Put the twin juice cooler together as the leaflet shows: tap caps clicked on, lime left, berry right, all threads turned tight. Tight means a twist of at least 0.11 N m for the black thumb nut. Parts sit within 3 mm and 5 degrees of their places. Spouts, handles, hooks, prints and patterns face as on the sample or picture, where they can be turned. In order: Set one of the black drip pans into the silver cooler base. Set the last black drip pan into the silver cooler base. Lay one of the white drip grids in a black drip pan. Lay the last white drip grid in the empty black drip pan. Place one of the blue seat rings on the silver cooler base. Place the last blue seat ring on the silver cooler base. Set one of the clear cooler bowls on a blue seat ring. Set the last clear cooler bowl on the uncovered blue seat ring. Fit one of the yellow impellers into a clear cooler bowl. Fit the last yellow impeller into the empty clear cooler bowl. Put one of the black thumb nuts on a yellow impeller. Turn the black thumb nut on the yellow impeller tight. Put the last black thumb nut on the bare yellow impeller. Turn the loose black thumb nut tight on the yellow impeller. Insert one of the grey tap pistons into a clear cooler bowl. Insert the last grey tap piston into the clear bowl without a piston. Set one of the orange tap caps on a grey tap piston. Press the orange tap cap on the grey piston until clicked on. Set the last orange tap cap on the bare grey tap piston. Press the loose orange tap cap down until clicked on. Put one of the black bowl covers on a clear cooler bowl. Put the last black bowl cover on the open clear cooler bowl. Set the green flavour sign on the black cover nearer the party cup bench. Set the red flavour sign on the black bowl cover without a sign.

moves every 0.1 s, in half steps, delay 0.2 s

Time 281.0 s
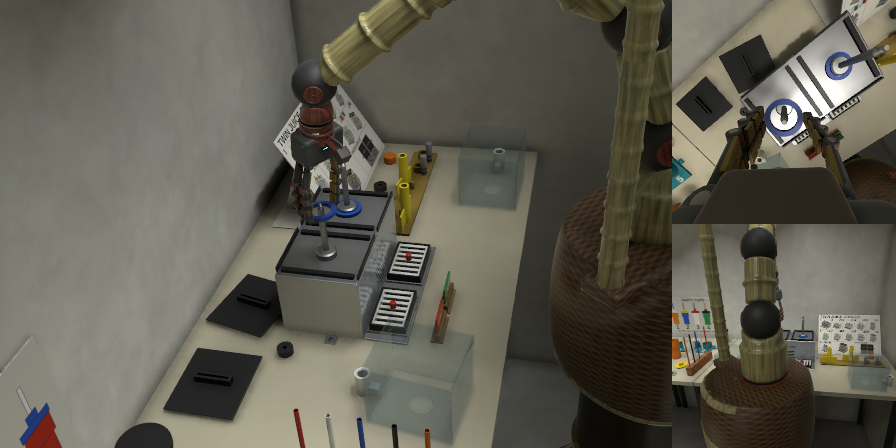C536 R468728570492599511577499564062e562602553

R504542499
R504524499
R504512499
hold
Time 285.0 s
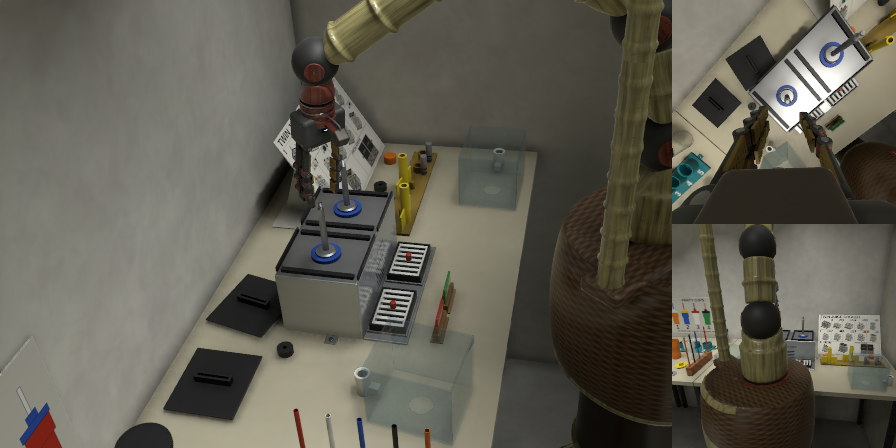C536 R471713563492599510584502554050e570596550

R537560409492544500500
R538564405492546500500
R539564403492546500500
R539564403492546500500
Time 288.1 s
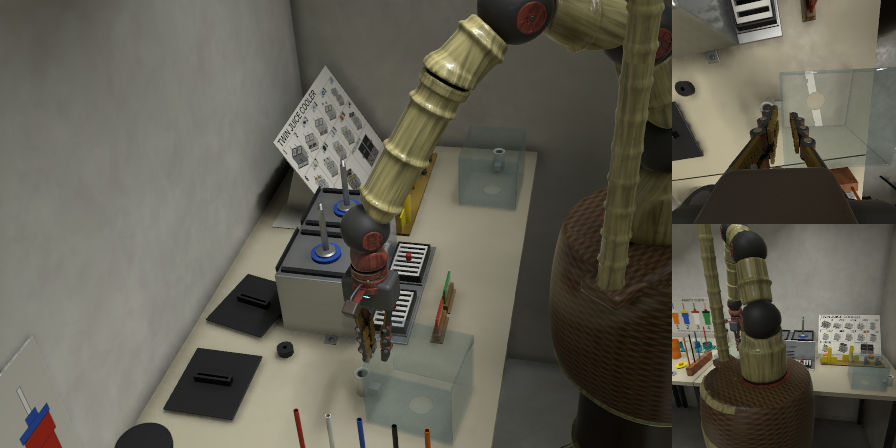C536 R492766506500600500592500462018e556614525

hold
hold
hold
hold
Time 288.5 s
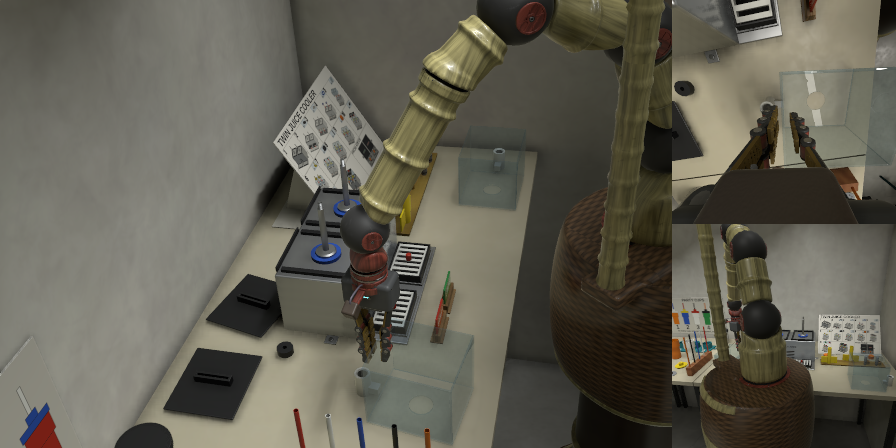C536 R492766506500600500592500462018e556614525

hold
hold
hold
hold
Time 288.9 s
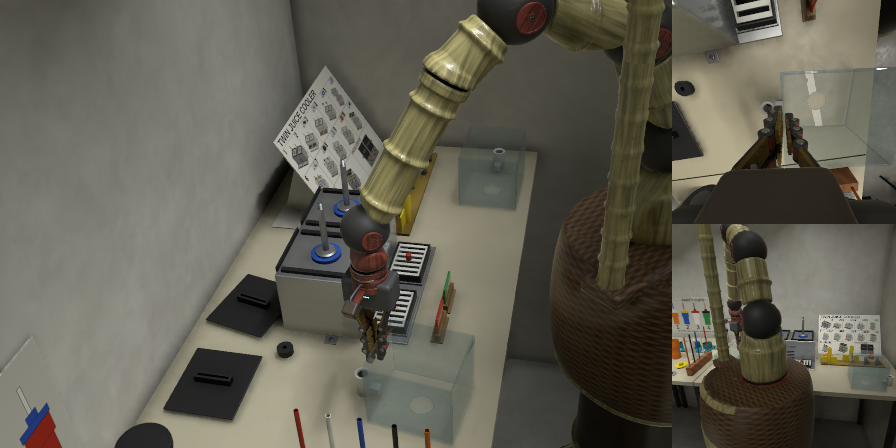C536 R492766506500600500592500461003e556614525

hold
hold
R504480501500498500500
R505464504500492500500
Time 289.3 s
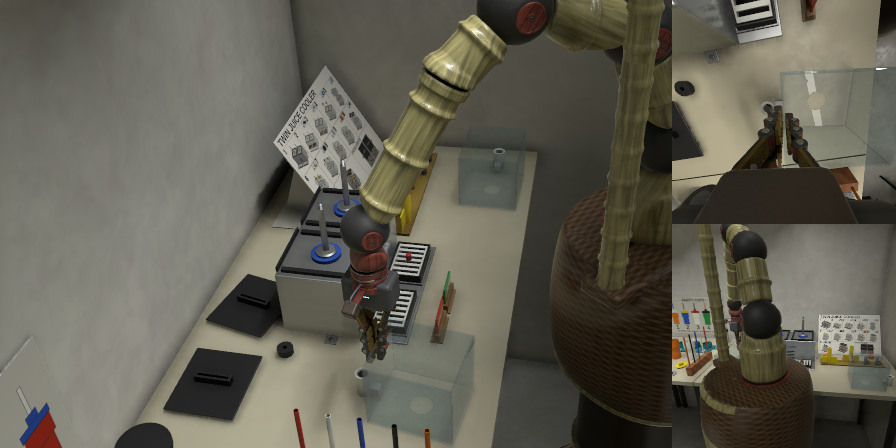C536 R492766506500600500592500461003e556614525

R508446513500480500500
R514432523501466498500
R515412534498450499500
R517396541499436497500
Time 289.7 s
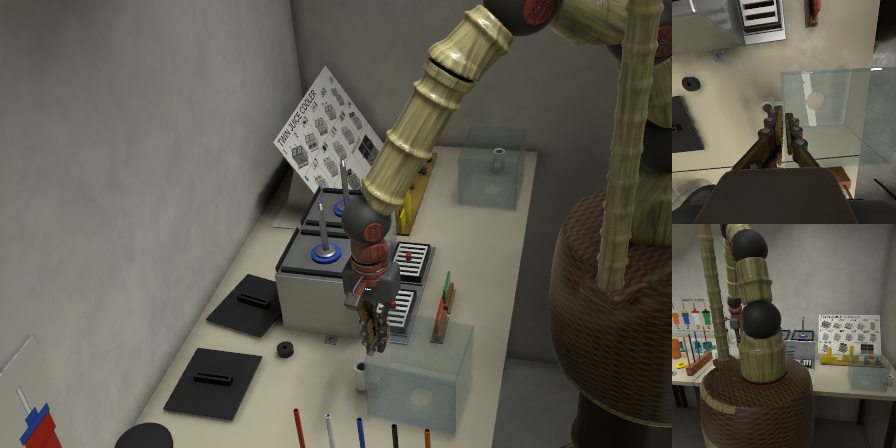C536 R492762506499600501594501466003e559610526

R517386545499430497500
R515384547501426498500
R510384549501424498500
R505384550501422496500
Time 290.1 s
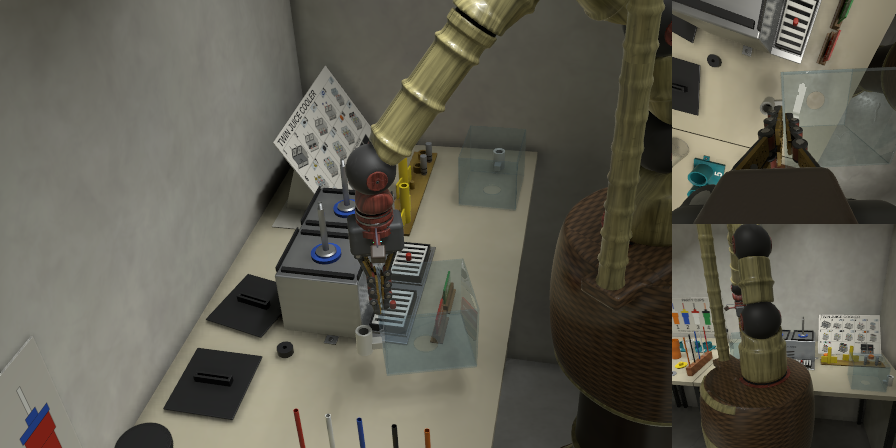C536 R496740516499600500599501514003e572598533

R500384552501418496500
R496386553501414498500
R493388555501410498500
R493390556503410499500
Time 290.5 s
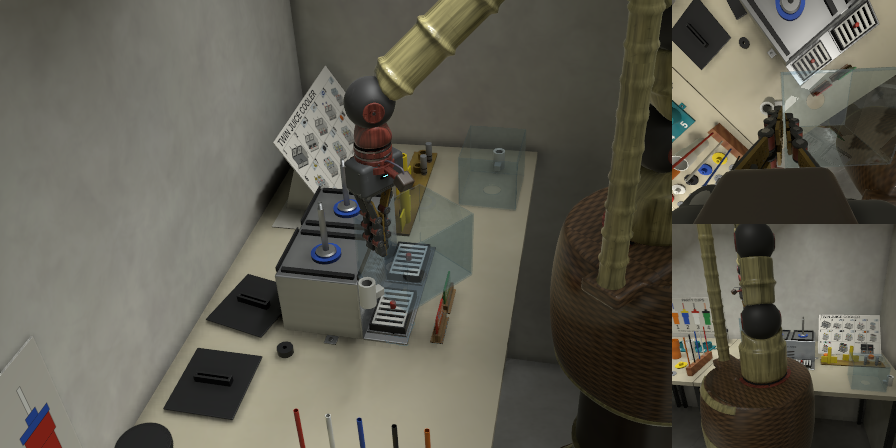C536 R497716527499600500573501569003e585589540

R491402556503412499500
R490420553503416499500
R488450553503418499500
R488474553504418501500
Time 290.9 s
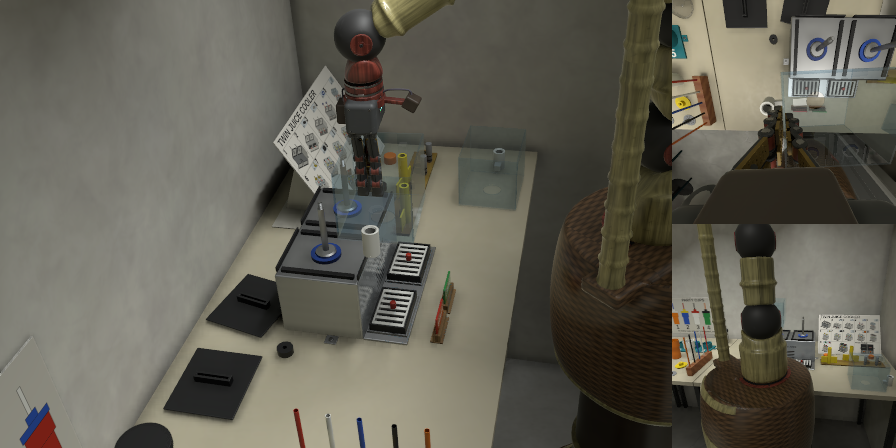C536 R495694539499600499513501599003e593584544

R488494553504414501500
R487498555504410501500
R489502555504412501500
R490504553506418502500
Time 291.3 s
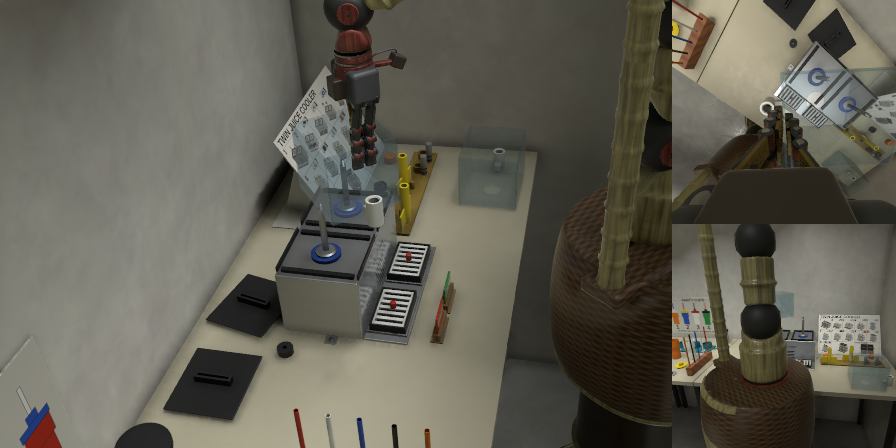C536 R492688551499600498450501586003e592584547

R491502541505434504500
R495504530503450503500
R500516519503470503500
R501532509503484503500
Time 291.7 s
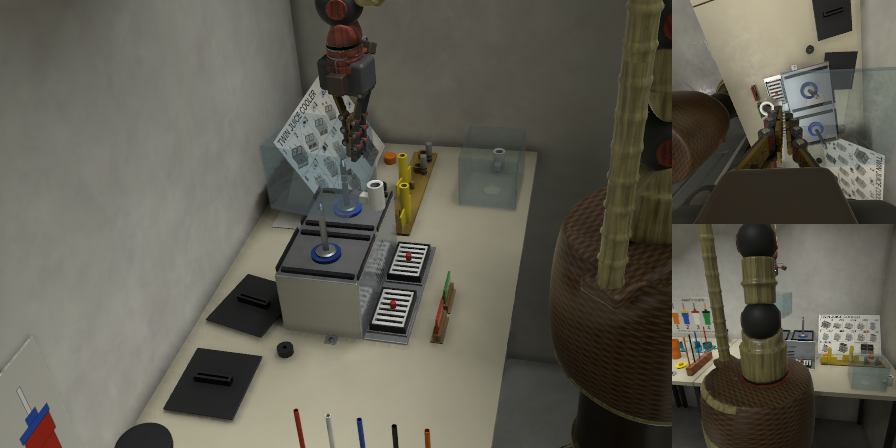C536 R488690562500600499409501542003e588586550

R503552503
R502568501
R503576499
R504574499
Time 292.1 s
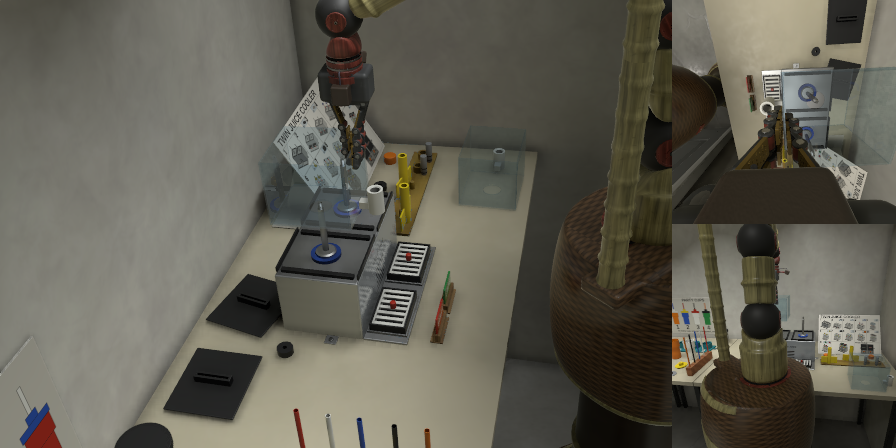C536 R488698565500600500404500526003e584588551

R504558499
R506538500
R504518499
R504508499
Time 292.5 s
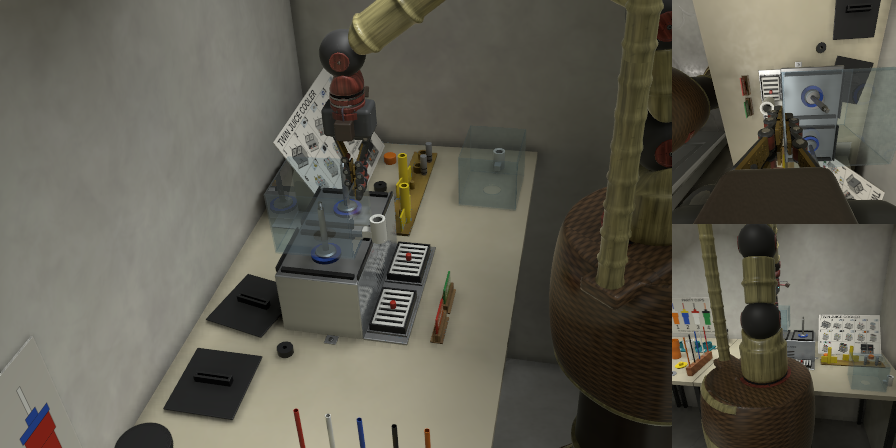C536 R488715565500600500404500527003e578592552

hold
R503496499
hold
hold
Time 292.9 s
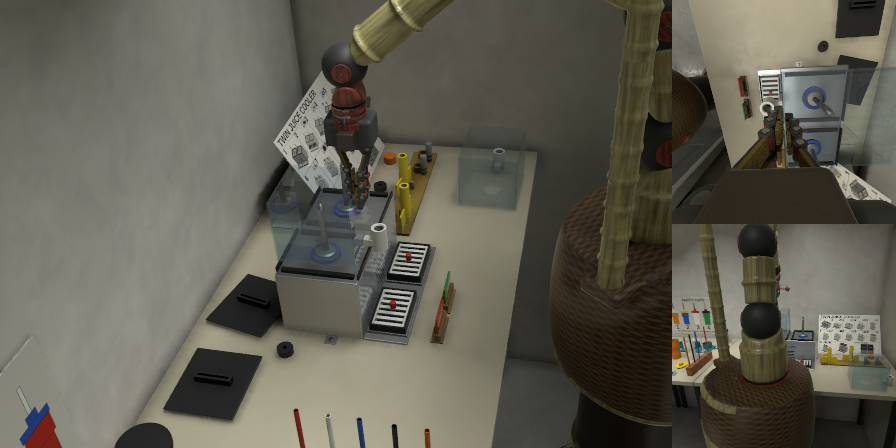C536 R488719565500600500404500527003e576593553

hold
R504492499501500504500
hold
hold
R502494501
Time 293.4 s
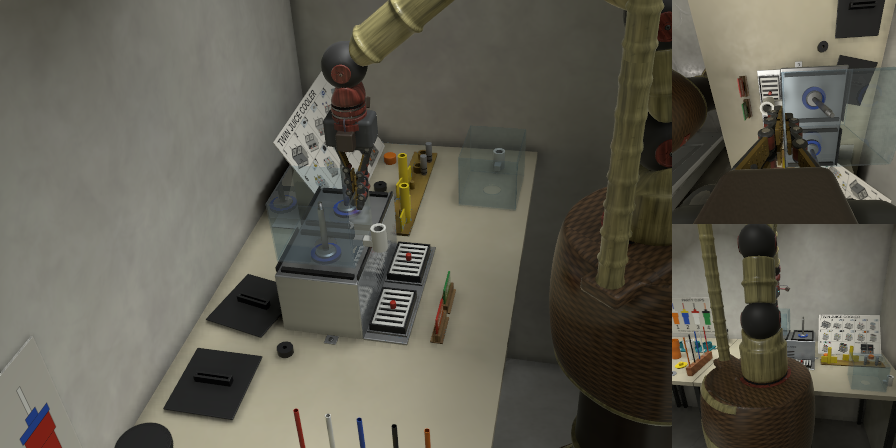C536 R488719565500600500404500527003e577593552

hold
hold
hold
R504502499503500505500
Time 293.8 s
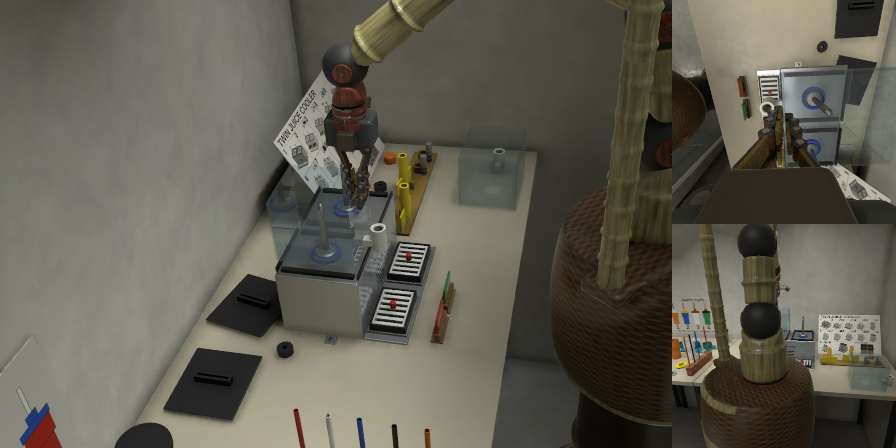C536 R488719565499600500404500527003e576593553

R504512501
R504516499
R502514501
R502512501
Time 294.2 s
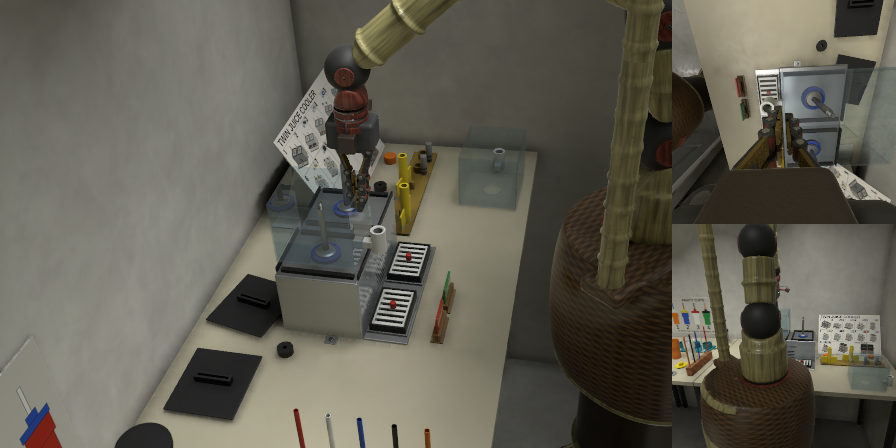C536 R488721565498600501404498527003e576594552

R503508499
R504502499
hold
hold
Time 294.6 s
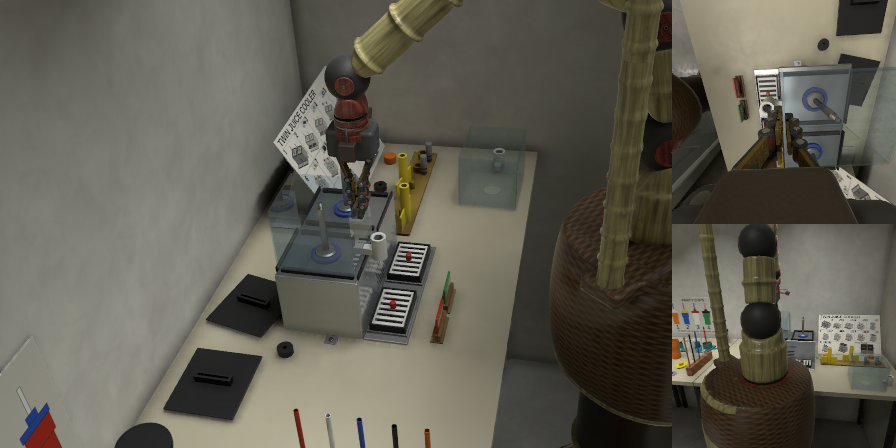C536 R488725565499600501404498527003e574595553

R503500499500500500510
R503500499500500500507
hold
hold
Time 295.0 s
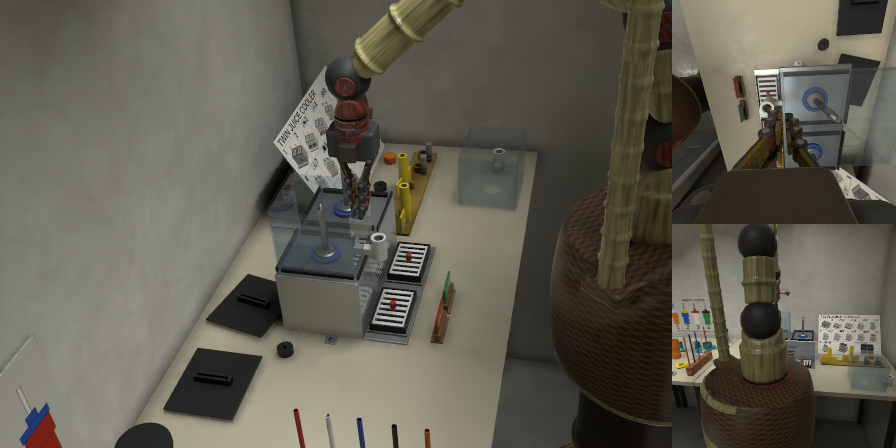C536 R488726565499600501404498527003e574595553

hold
hold
hold
hold
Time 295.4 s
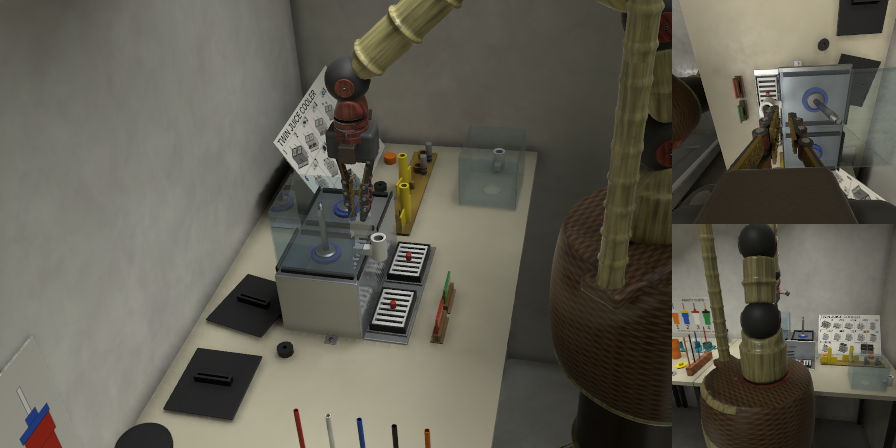C536 R488726565498600501404498527013e574595553

hold
R504480499
R504460499
R504446501
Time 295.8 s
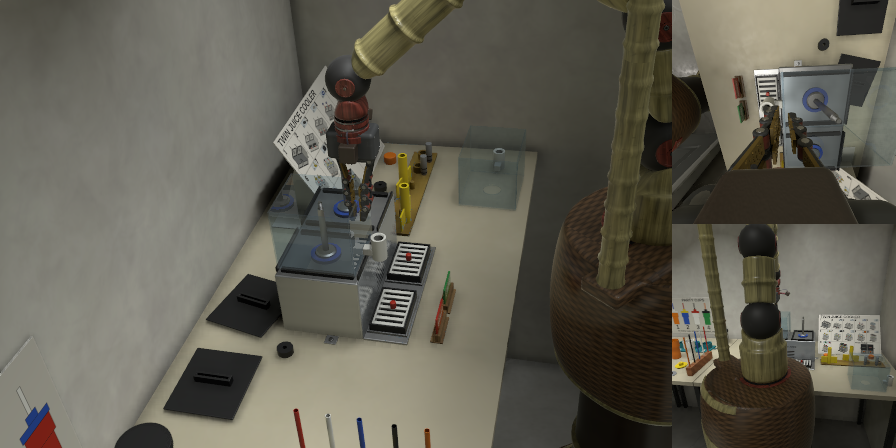C536 R488726565499600501404498527013e574595553

R505444504500500500537
R512452516
R521466532
R535468555
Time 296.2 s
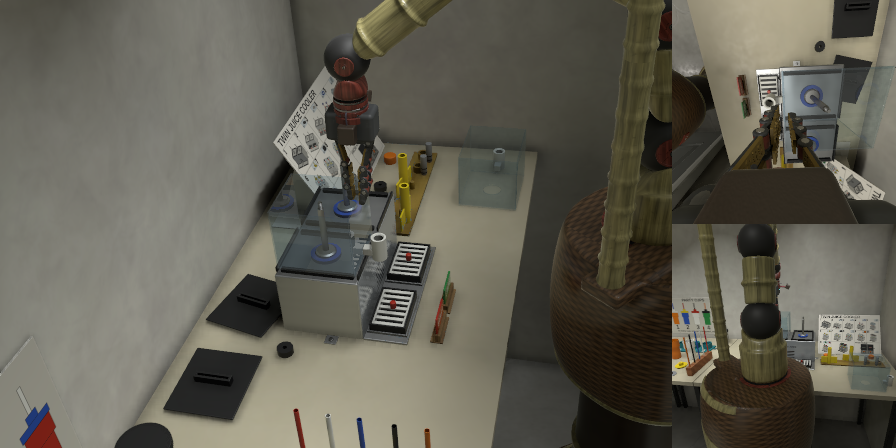C536 R488715566498600501404498527013e579592552

R546468575
R555480591
R561498599500502500500
R561518601
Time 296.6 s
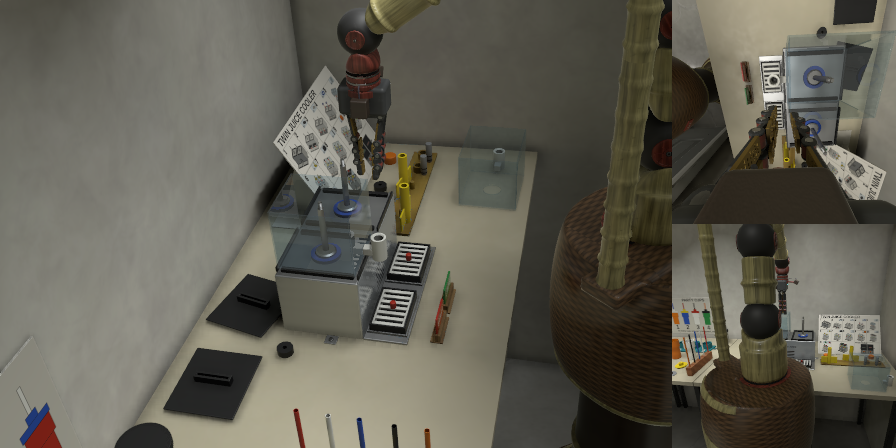C536 R496709579498600500404498527025e586589555

R561534601
R561546601e489508543
R559548600503502499500
R561546601
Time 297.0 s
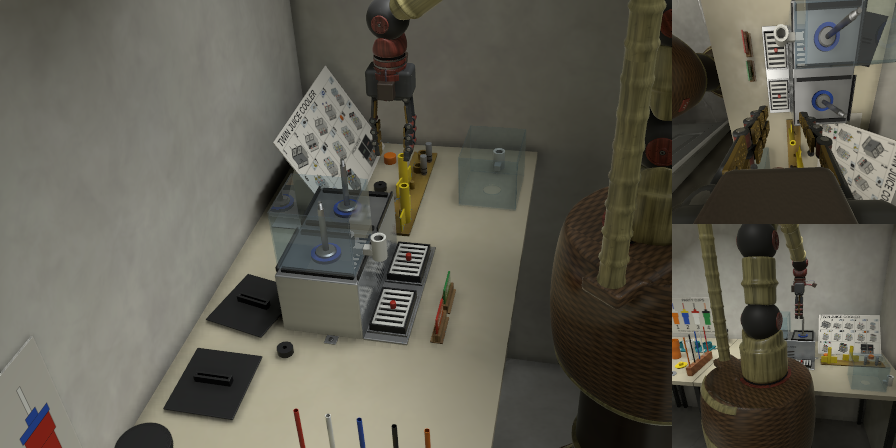C536 R509714602498600499404498528050e590588562

R563546599
R561546599503500499500
R561546599
R561546599503502499500
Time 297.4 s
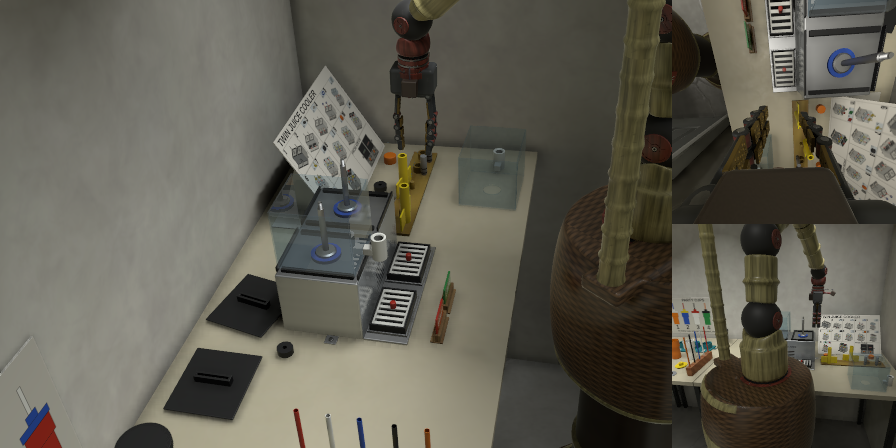C536 R521725624498600499404499528050e589591572

R561546601
R559548600
R559546600503500499500
R561546599
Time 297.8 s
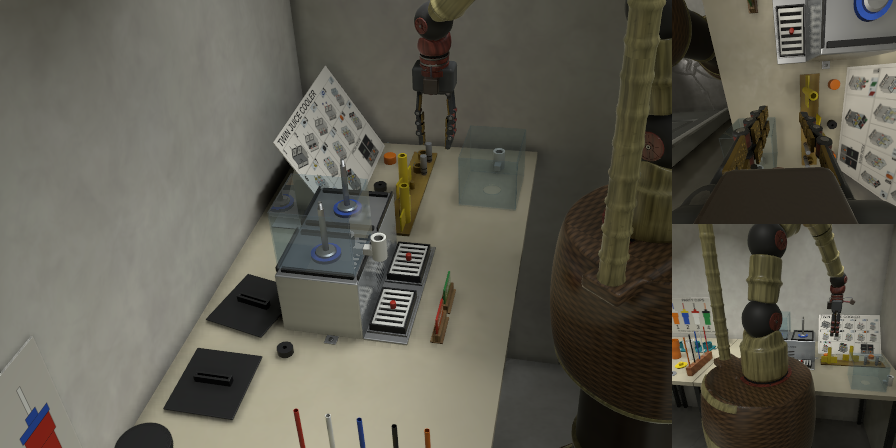C536 R534736646499600499404499529050e589597586

R559546598
R557544593503502499500
R550538583
R539528563
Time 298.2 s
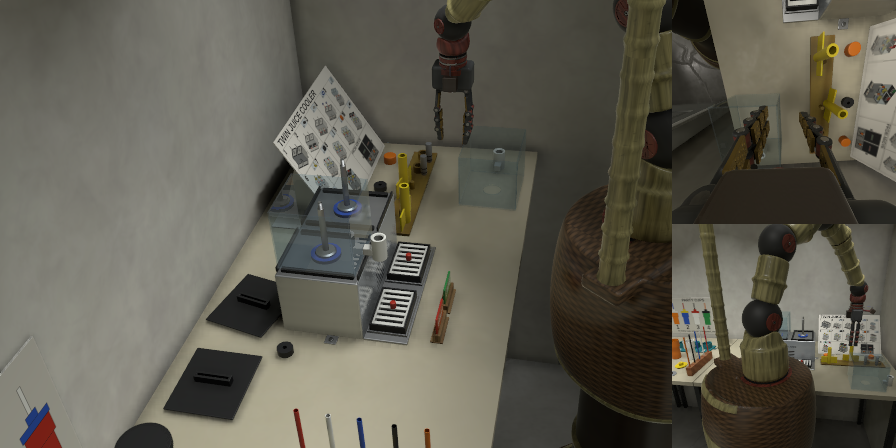C536 R547746668499600499404500529050e590605601

R527518542
R516510524
R507504511
R503500505
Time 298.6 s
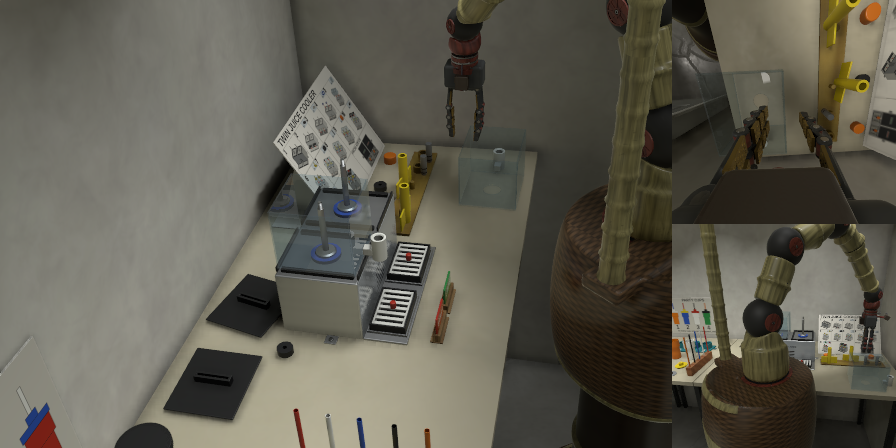C536 R554752680500600499405500530050e592612611

hold
R501498498
hold
hold
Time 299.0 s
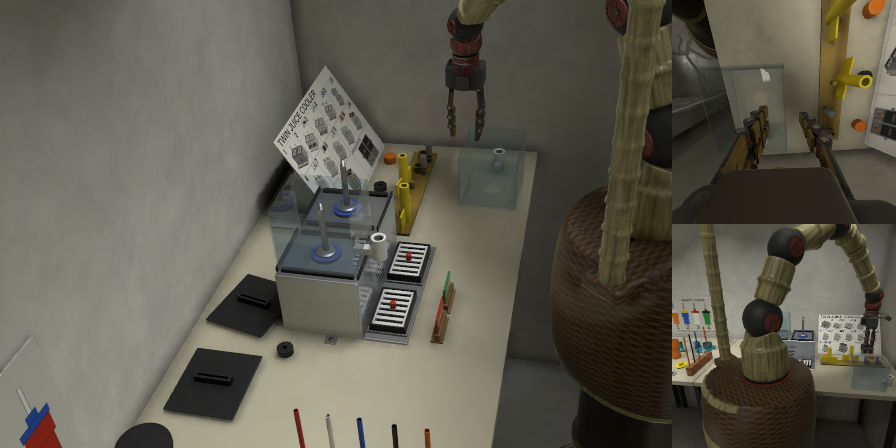C536 R555753682500600500405500530050e592613612

hold
hold
R501498498
hold
hold
R501496498
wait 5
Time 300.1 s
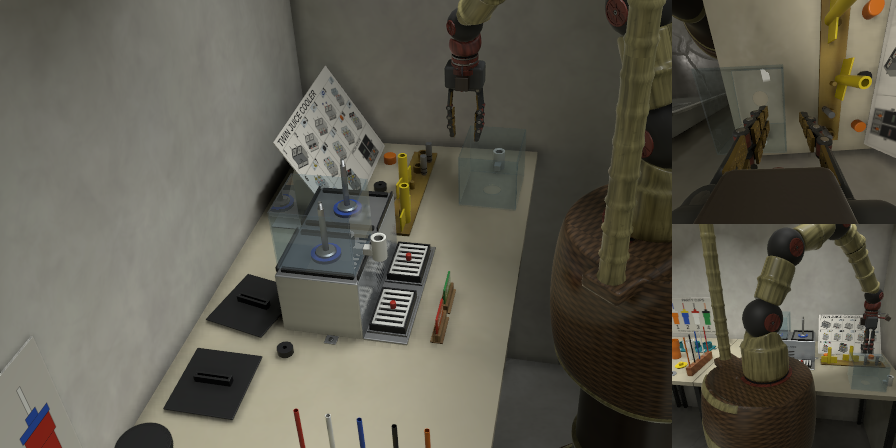C536 R554753681500600500405500530050e592613612

R503512499500500500468
R502528501
R500542500
R500546500
R503540499
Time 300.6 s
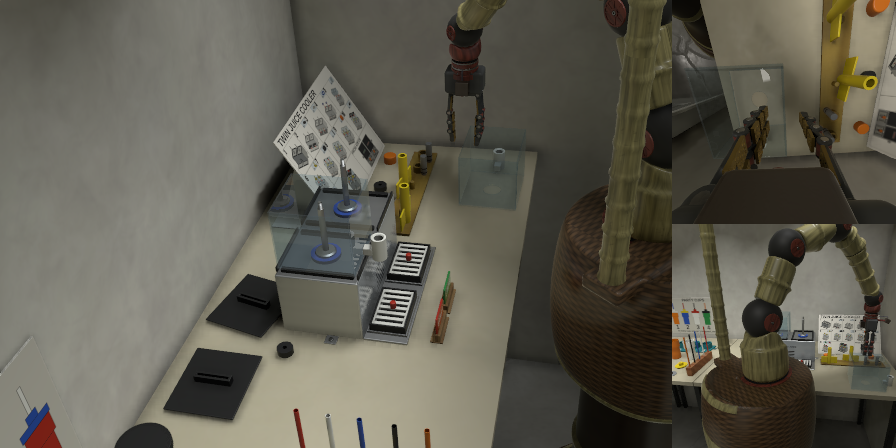C536 R554756681500600500405500530050e591615614

R503526497
R503510497
hold
hold
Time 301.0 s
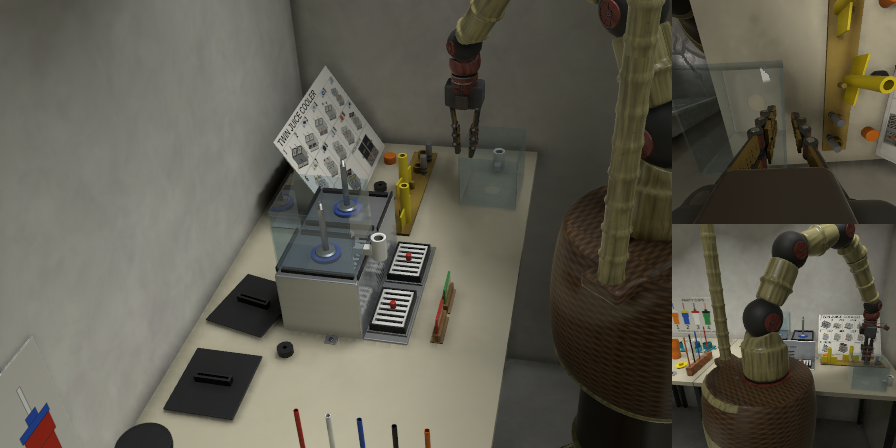C536 R554766682500600500405500530019e589620617

R501498498500500500482
hold
hold
hold
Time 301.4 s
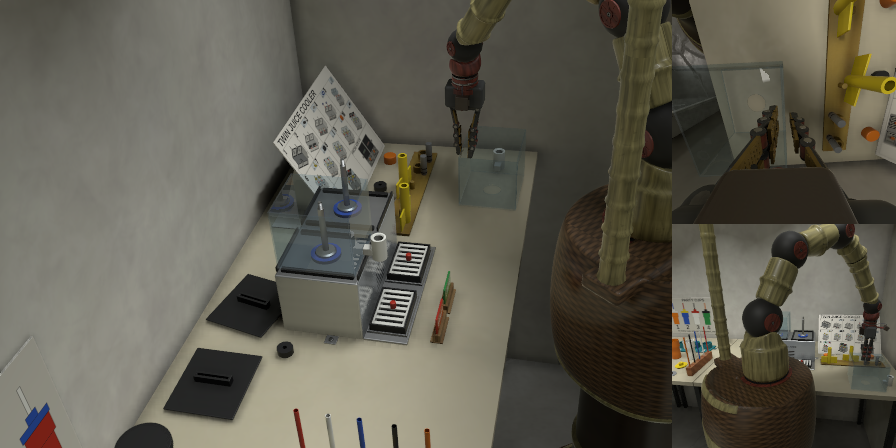C536 R554766681500600500405500530018e589620617

R503496499
hold
hold
hold
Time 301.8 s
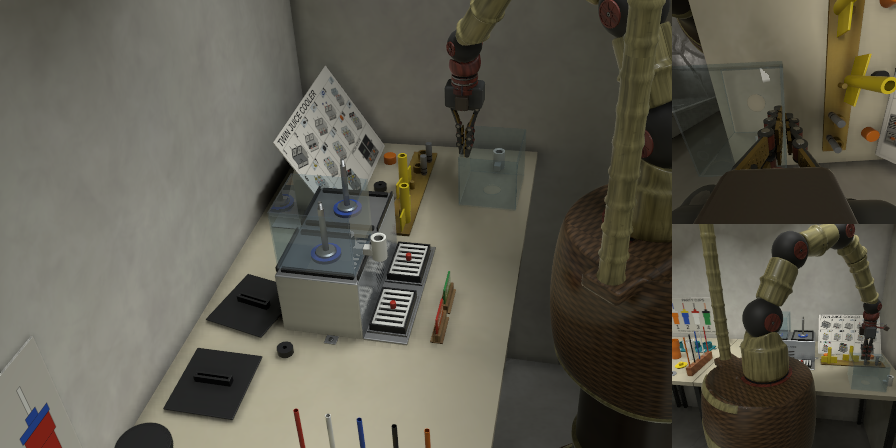C536 R554766682500600500405500530003e589620617

hold
hold
hold
hold
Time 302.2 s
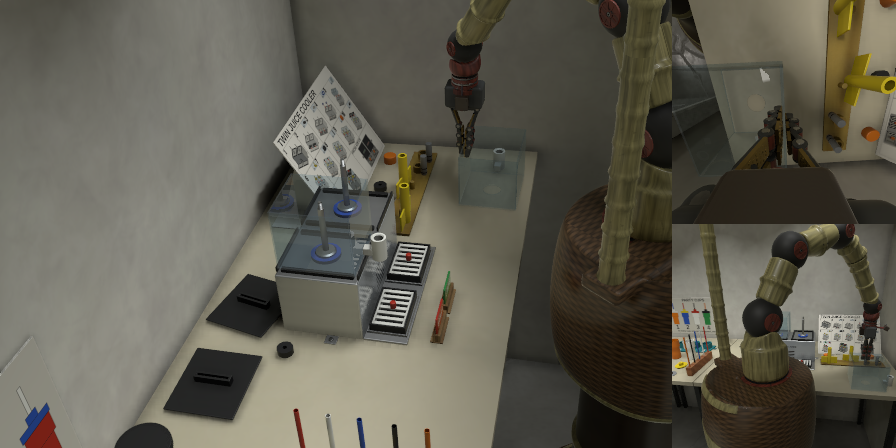C536 R554766682500600500405500530003e589620617

R499482497
R495464494500504500500
R483446486500512500500
R472434475501518498500
R457414463501526498500
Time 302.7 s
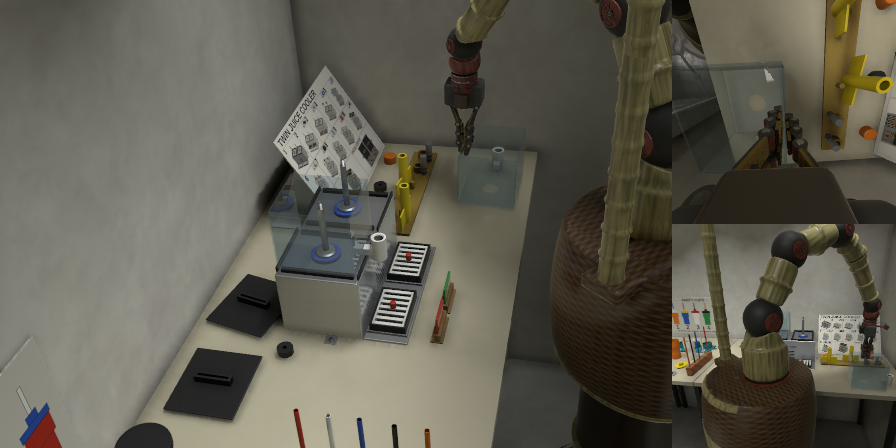C536 R554764681500600500405500530003e590618616

R449400457499532497500
R443394455499534497500
R441398454498536499500
R439396454500538500500
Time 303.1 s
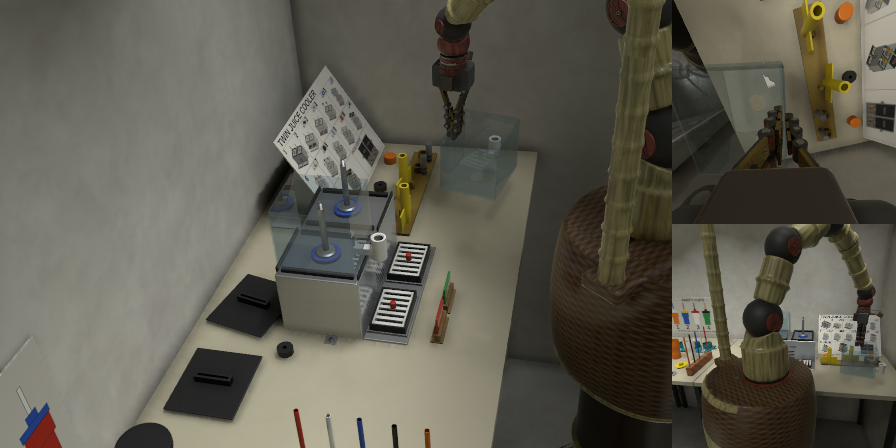C536 R545746674499600500413499549003e589608606

R438400451501540498500
R436402449499540497500
R435404446498540499500
R433402447497542501500
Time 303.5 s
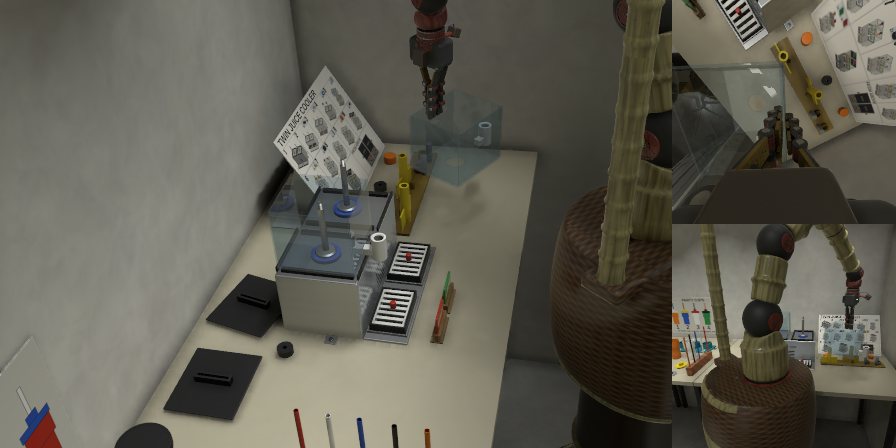C536 R531725664499600501431499573003e588599594

R433404447498542499500
R435404448498542499500
R435408448498542499500
R435420448498542499500
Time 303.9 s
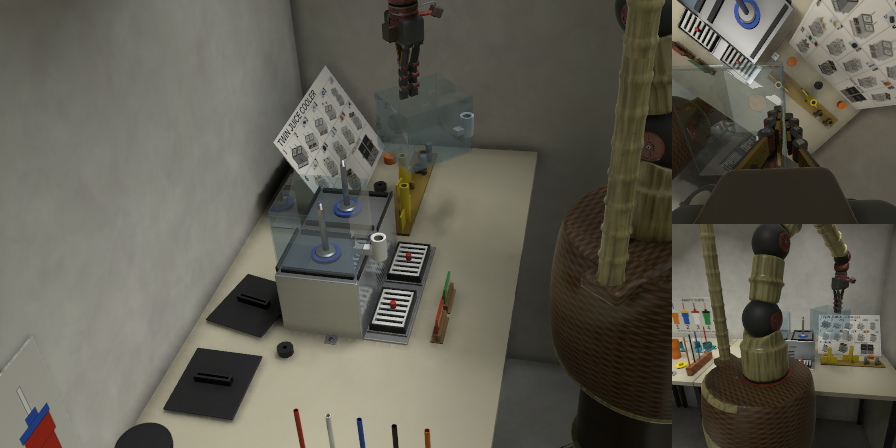C536 R518708653499600501454499589003e586594584

R433438447497542501500
R429466444497546501500
R428490442498546499500
R437504447498540499500
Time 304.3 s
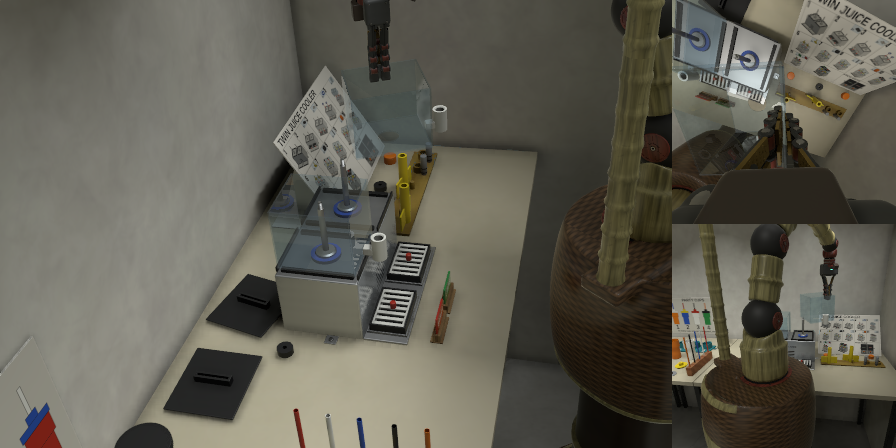C536 R501689641500600501490499599003e583592579

R449510457497532501500
R471518472497522501500
R488530486497512501500
R499550496
